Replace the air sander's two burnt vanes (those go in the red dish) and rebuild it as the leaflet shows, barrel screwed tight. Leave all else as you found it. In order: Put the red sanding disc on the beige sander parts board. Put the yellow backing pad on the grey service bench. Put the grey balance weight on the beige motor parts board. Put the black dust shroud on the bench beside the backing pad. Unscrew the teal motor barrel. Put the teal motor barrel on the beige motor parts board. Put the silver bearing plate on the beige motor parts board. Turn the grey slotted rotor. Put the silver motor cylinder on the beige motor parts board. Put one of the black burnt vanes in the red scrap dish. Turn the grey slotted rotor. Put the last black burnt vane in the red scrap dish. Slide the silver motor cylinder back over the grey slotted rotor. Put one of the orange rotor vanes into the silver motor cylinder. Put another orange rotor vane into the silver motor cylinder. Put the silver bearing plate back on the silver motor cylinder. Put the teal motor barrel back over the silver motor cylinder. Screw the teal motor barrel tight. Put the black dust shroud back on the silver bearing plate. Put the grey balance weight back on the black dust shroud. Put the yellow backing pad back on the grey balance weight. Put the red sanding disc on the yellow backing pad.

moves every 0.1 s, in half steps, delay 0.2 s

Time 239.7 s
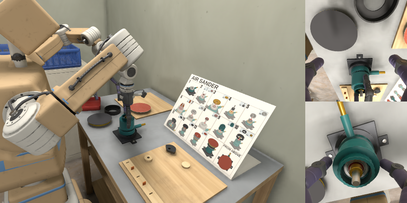C524 R472610442499600500503500400076t500453646i500546646e476525388 L443596480519594472583500556105t500561646i500439647e377529519

R499496497500620500500e499506506
R500498496499622502500e494496503
R497498496499622502500
R499498497500622500500e500506504
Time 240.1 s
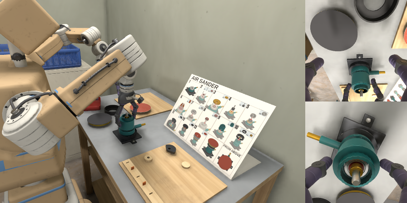C524 R472610442500600500424500435076t500453646i500546646e476525388 L443597480519594472583500556105t500561646i500439647e377529519

R499498497498622499500e495500504
R497498496500620500500e495498504
R499498497500620500500e501504503
R502498496500620500500e499504502
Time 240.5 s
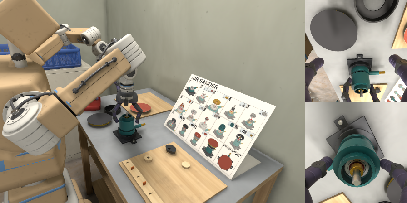C524 R471610442500600500402500519076t500453646i500546646e476525389 L443596480519594472583500556105t500561646i500439647e378529519

R500498496500620500500e499502502
R497498496500622500500e499502502
R499496497500614500500t500506500i500494500e499500502
R499498497500570500500
